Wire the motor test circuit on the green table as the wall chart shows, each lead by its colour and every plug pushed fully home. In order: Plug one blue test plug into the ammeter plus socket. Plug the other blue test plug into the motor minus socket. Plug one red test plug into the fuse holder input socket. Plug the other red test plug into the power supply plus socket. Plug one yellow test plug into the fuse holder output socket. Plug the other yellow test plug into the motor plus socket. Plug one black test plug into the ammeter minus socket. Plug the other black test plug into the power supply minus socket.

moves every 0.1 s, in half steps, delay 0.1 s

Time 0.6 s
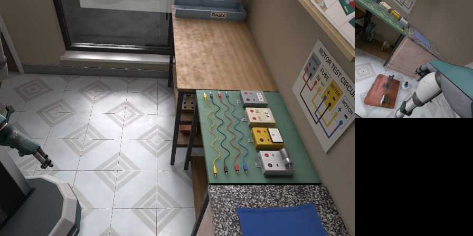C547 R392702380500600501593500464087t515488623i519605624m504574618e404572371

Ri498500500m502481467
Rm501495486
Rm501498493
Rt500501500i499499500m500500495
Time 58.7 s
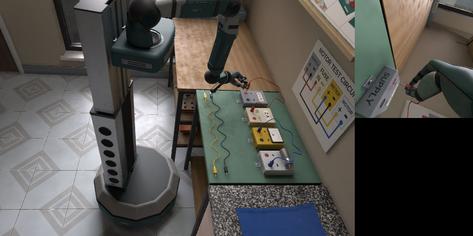C547 R612719521588541475531493595000t515535624i516556625m506544563e559606506

hold
R498500500
hold
hold
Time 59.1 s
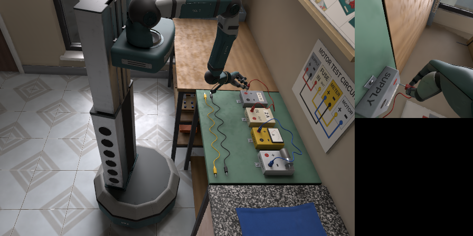C547 R611719521587541475531493595000t515535624i516556625m506544563e559607506

hold
hold
hold
hold
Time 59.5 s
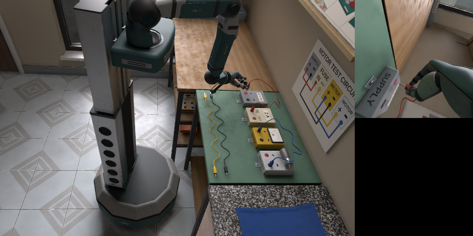C547 R611719521587542475531493595000t515535624i516556625m506544563e559607506

hold
hold
hold
hold
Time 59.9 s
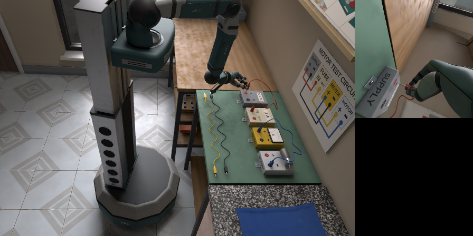C547 R611719521587542475531492595000t515535624i516556625m506544563e559607506

hold
R502508500498500500500
R502514502496500503500
R502514500
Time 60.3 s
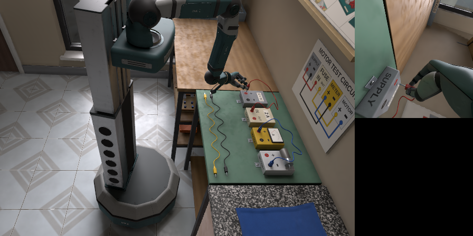C547 R612720521587542475531493595000t515535624i516556625m506544563e559607506

R500510500
R500510500
R500508500
R500506500
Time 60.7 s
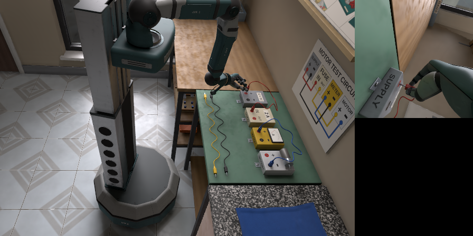C547 R612722521587542475530494595000t515535624i516556625m506544563e559609506

R498506500
hold
R500502500
hold
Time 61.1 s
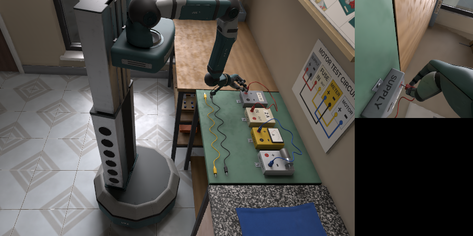C547 R612723521587542475530494595000t515535624i516556625m506544563e559610506

hold
R500506500
R500512500
R500516500
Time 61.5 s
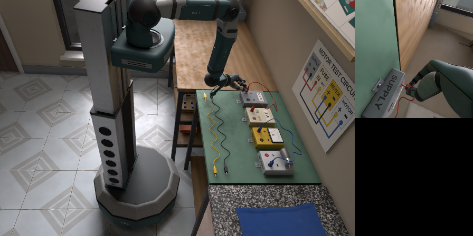C547 R612724521587542475530494595000t515535624i516556625m506544563e559611506

R500518500500500500500
R500520500
R500522500t507530486m500501500
R500524500
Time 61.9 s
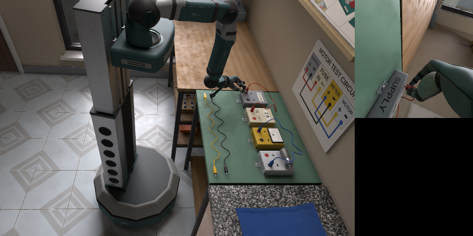C547 R612726521587541475530494595000t513535624i516556625m506544563e559614506

R502524500
Rt506529487
hold
R502508500
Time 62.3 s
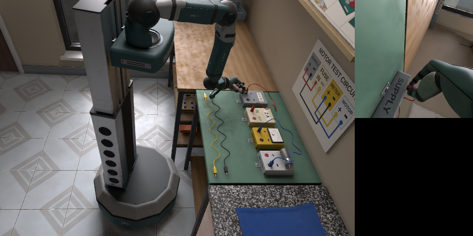C547 R612728521588541475530493595000t511536623i516556626m506545563e559616506

R502500500
R502498500
hold
hold
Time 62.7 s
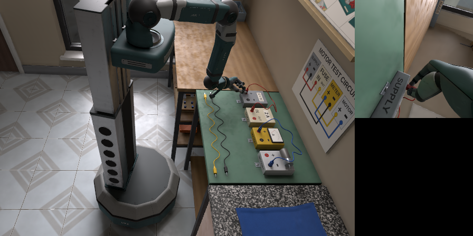C547 R612727521587542475530494595000t512536623i516556626m506545563e559615506

Rt504522491i504477489
Rt501508498i501492497
R500500500t500499500i499501500
R496500503t500497500i499503500
R483490505500498500500t500495500i499504500
R463478508500496502500t502491500i499510499m500498503
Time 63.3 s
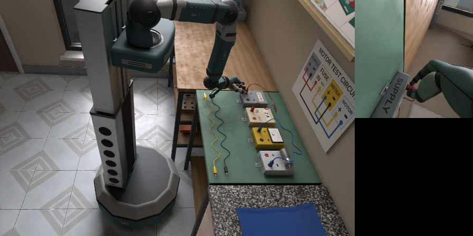C547 R611727521587542475530494595005t512532624i516559626m506545563e559615506

R441466511501494506500t503493500m500499504
R423458510504494510500t503496501i500506500m500499508
R408448496507498517500i500501500
R401444477508502525500m500500503
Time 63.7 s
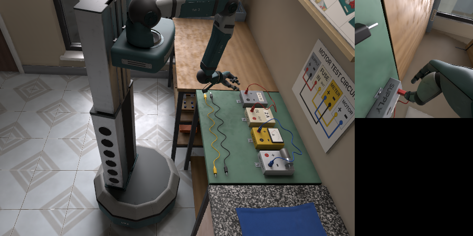C547 R597720523586547479527494596015t514526624i515568625m506543569e558607510

R414452441508512525500i500499500m500500502
R435462407507522521500m500500502
R455474384507530517500
R470480373506536513500m500500502
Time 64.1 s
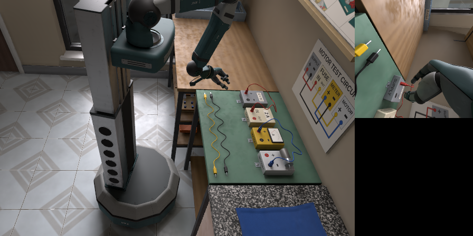C547 R581711510574562474537494593015t515526625i515568625m507543572e558594508

R477484368504540512500m500500502
R481488367504542510500
R481492367504542510500
R481496365506546509500
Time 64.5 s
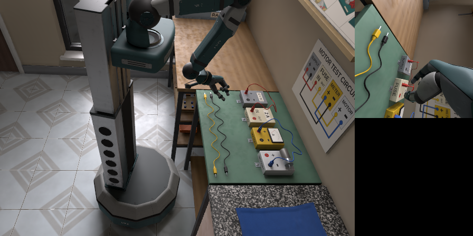C547 R575708484560569458561495579015t515526625i515568625m507543574e563590490

R481500365506546509500
R481502365506548509500
R483506365507548507500
R482510363507548507500
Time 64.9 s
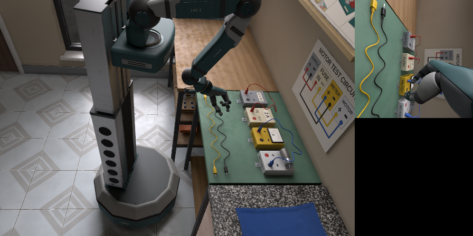C547 R570709454536575445586496551015t515526625i515568625m507543574e563587460

R481518363507548507500
R479522364507546507500
R479528366509544505500
R479534368509542505500
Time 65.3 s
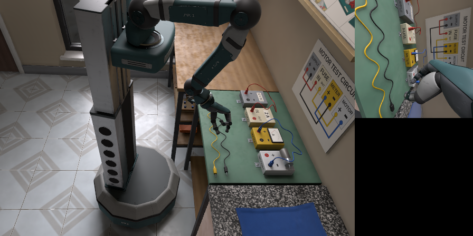C547 R566713430517579441597498525015t515526625i515568625m507543574e558586442

R481540379507538503500
R481540394507532503500
R485536417505524503500
R489526441502516502500
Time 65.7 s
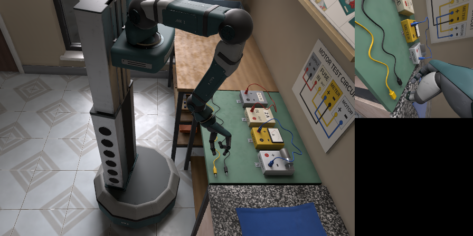C547 R562721408501582443600499500015t515526625i515568625m507543574e549588425

R493516467
R498506486500504500500
hold
hold
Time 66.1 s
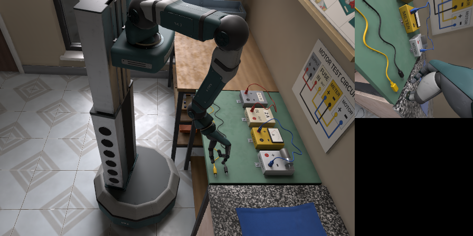C547 R561724402497583444600500495015t515526625i515568625m507543574e546591420

hold
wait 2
R497520496
R497540492500502500500
R496552490
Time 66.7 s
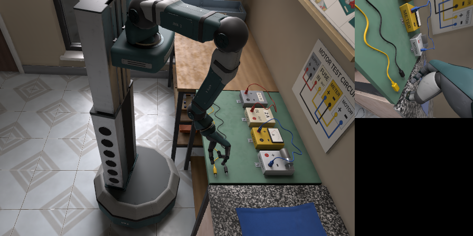C547 R561726402497583444600500495015t515526625i515568625m507543574e546592419

R498550490500502500500
R497540494
R498528498
R500516500
